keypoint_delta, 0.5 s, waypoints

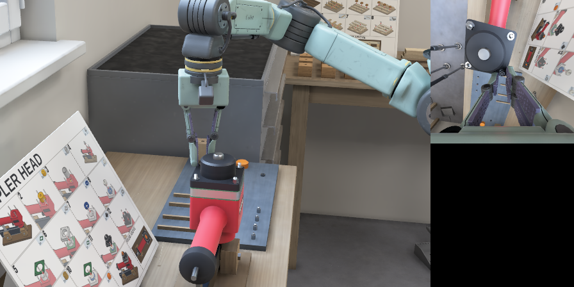R -12 428 1120, 0 100 0, -100 0 -8, 15. Base. Camera 628, 1 34 94, 100 -3 0

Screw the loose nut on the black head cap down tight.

R496500498490500515511500488 B500500500
